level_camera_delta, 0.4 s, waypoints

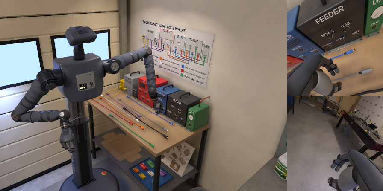R -412 954 1157, 19 98 -6, 14 -9 -99, 23, tips 15 28 124, 24 66 125, 6 66 125, -10 40 66, -21 39 59. L 153 996 1700, -7 95 -29, -60 -27 -75, 23, tips 15 -28 125, 23 -65 125, 6 -66 126, -10 -40 66, -21 -39 59. Base. Camera 1938, 1 44 90, 100 -3 0

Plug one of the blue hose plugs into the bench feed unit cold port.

R500500500500500500501t500499500i500500500m500500500l500500499 L591544543514522468499t500500500i500501500r500500500l500500500 B500500500
